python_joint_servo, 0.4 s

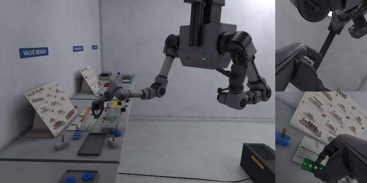R joints 15 3 83 -28 -67 54, 568 -375 91, 12 -3 -99, 65 -75 10, 3, tips 15 34 124, 21 59 125, 5 44 65, -12 42 57, -27 39 52. L joints -40 11 137 7 69 5, 244 277 483, 76 -18 62, 61 -13 -78, 96, tips 15 12 123, 26 -105 124, 5 -106 125, -16 -106 122, -40 -102 103. Torso joints 578. Base. Camera 1084 740 545, -59 -77 -24, -80 60 1
right.servo_j([0.268, 0.056, 1.444, -0.485, -1.175, 0.940])
right.gripper.move(0.003)
right.move_thumb(0.015, 0.034, 0.124)
right.move_index(0.021, 0.059, 0.125)
right.move_middle(0.005, 0.044, 0.065)
right.move_ring(-0.012, 0.042, 0.057)
right.move_little(-0.027, 0.039, 0.052)
left.servo_j([-0.699, 0.201, 2.398, 0.129, 1.201, 0.079])
left.gripper.move(0.096)
left.move_thumb(0.015, 0.012, 0.123)
left.move_index(0.026, -0.105, 0.124)
left.move_middle(0.005, -0.106, 0.125)
left.move_ring(-0.016, -0.106, 0.122)
left.move_little(-0.040, -0.102, 0.103)
torso.move(0.578)
base.move(0.000, 0.000, 0.000)

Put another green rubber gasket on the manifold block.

right.servo_j([0.145, 0.183, 1.629, -0.180, -1.134, 0.639])
right.gripper.move(0.000)
right.move_thumb(0.016, 0.039, 0.123)
right.move_index(0.022, 0.053, 0.123)
left.servo_j([-0.699, 0.198, 2.398, 0.129, 1.201, 0.080])
